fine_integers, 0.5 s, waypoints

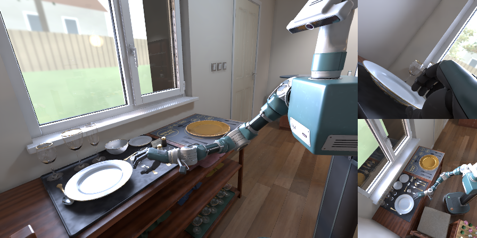R 705 31 828, 77 17 -61, 60 15 79, 27, tips 15 26 125, 22 68 125, 4 68 126, -12 68 121, -28 70 109. Base. Camera 391 605 1245, 20 -93 -31, -98 -19 -7
70475,3085,82823,14890,18974,9120,2658,1510,2619,12452,2163,6779,12493,375,6776,12564,-1239,6753,12116,-2757,6995,10928,0,0,0

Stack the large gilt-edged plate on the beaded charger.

74145,4050,80032,14913,18979,9159,2640,1494,2610,12446,2160,6774,12494,377,6769,12567,-1237,6797,12114,-2794,6937,10925,-3,3,-2
